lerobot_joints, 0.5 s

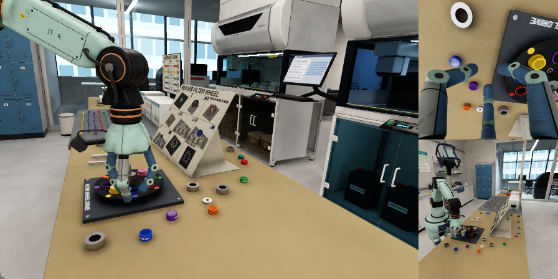R joints 12 34 72 3 65 -106, 565 -124 76, 0 1 -100, -5 100 1, 37, tips 0 -27 146, 23 13 146, -23 13 147. Torso joints 232. Base. Camera 705 -611 328, 5 96 -27, 100 -4 4
{"j1.pos": 12.4, "j2.pos": 33.8, "j3.pos": 72.2, "j4.pos": 2.6, "j5.pos": 64.6, "j6.pos": -106.0, "grip.pos": 26, "thumb_x.pos": 0.0, "thumb_y.pos": -27.0, "thumb_z.pos": 146.4, "index_x.pos": 22.7, "index_y.pos": 13.2, "index_z.pos": 146.3, "middle_x.pos": -22.5, "middle_y.pos": 13.4, "middle_z.pos": 146.9, "t1.pos": 232.1, "forward.pos": 0.0, "left.pos": 0.0, "turn_left.pos": 0.0}

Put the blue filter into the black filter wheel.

{"j1.pos": 16.6, "j2.pos": 44.2, "j3.pos": 54.3, "j4.pos": 3.2, "j5.pos": 71.6, "j6.pos": -108.0, "grip.pos": 26, "thumb_x.pos": 0.0, "thumb_y.pos": -27.1, "thumb_z.pos": 146.4, "index_x.pos": 22.8, "index_y.pos": 13.3, "index_z.pos": 146.3, "middle_x.pos": -22.6, "middle_y.pos": 13.6, "middle_z.pos": 146.9, "t1.pos": 232.1, "forward.pos": 0.0, "left.pos": 0.0, "turn_left.pos": 0.0}
